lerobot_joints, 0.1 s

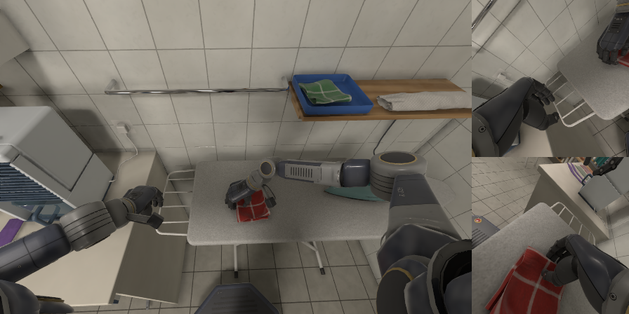R joints 30 68 -115 74 109 -40 -65, 436 -41 895, 0 -5 -100, -8 100 -5, 25, tips 15 27 125, 21 68 125, 4 67 125, -12 66 122, -28 69 109. L joints 85 75 -118 133 27 -57 58, 369 223 1041, 3 0 -100, -99 13 -3, 24, tips 15 -27 124, 21 -67 125, 4 -67 126, -13 -67 121, -28 -69 109. Torso joints 729. Base. Camera 110 -4 1586, 64 -4 -77, -7 -100 0
{"right_j1.pos": 30.3, "right_j2.pos": 68.4, "right_j3.pos": -115.2, "right_j4.pos": 74.4, "right_j5.pos": 109.0, "right_j6.pos": -40.0, "right_j7.pos": -64.7, "right_grip.pos": 26, "right_thumb_x.pos": 15.4, "right_thumb_y.pos": 27.2, "right_thumb_z.pos": 124.5, "right_index_x.pos": 20.7, "right_index_y.pos": 68.3, "right_index_z.pos": 125.0, "right_middle_x.pos": 4.0, "right_middle_y.pos": 66.6, "right_middle_z.pos": 125.0, "right_ring_x.pos": -12.4, "right_ring_y.pos": 66.1, "right_ring_z.pos": 121.7, "right_little_x.pos": -27.6, "right_little_y.pos": 69.1, "right_little_z.pos": 109.4, "left_j1.pos": 85.3, "left_j2.pos": 74.9, "left_j3.pos": -117.6, "left_j4.pos": 132.9, "left_j5.pos": 27.1, "left_j6.pos": -56.7, "left_j7.pos": 58.3, "left_grip.pos": 26, "left_thumb_x.pos": 15.0, "left_thumb_y.pos": -27.1, "left_thumb_z.pos": 124.1, "left_index_x.pos": 20.9, "left_index_y.pos": -66.6, "left_index_z.pos": 125.3, "left_middle_x.pos": 4.0, "left_middle_y.pos": -66.6, "left_middle_z.pos": 125.6, "left_ring_x.pos": -12.6, "left_ring_y.pos": -66.9, "left_ring_z.pos": 121.2, "left_little_x.pos": -27.7, "left_little_y.pos": -69.2, "left_little_z.pos": 108.9, "t1.pos": 729.2, "forward.pos": 0.0, "left.pos": 0.0, "turn_left.pos": 0.0}

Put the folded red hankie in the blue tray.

{"right_j1.pos": 30.8, "right_j2.pos": 68.3, "right_j3.pos": -115.4, "right_j4.pos": 74.5, "right_j5.pos": 108.8, "right_j6.pos": -40.1, "right_j7.pos": -65.0, "right_grip.pos": 18, "right_thumb_x.pos": 15.2, "right_thumb_y.pos": 31.2, "right_thumb_z.pos": 124.5, "right_index_x.pos": 20.8, "right_index_y.pos": 65.2, "right_index_z.pos": 125.0, "right_middle_x.pos": 4.0, "right_middle_y.pos": 62.6, "right_middle_z.pos": 125.0, "right_ring_x.pos": -12.4, "right_ring_y.pos": 61.0, "right_ring_z.pos": 121.7, "right_little_x.pos": -27.6, "right_little_y.pos": 63.9, "right_little_z.pos": 109.4, "left_j1.pos": 85.3, "left_j2.pos": 74.9, "left_j3.pos": -117.5, "left_j4.pos": 132.9, "left_j5.pos": 27.2, "left_j6.pos": -56.8, "left_j7.pos": 58.3, "left_grip.pos": 26, "left_thumb_x.pos": 14.6, "left_thumb_y.pos": -26.7, "left_thumb_z.pos": 124.1, "left_index_x.pos": 21.0, "left_index_y.pos": -67.4, "left_index_z.pos": 125.2, "left_middle_x.pos": 4.1, "left_middle_y.pos": -66.7, "left_middle_z.pos": 125.5, "left_ring_x.pos": -12.6, "left_ring_y.pos": -67.0, "left_ring_z.pos": 121.2, "left_little_x.pos": -27.7, "left_little_y.pos": -69.2, "left_little_z.pos": 108.9, "t1.pos": 729.1, "forward.pos": 0.0, "left.pos": 0.2, "turn_left.pos": 0.0}
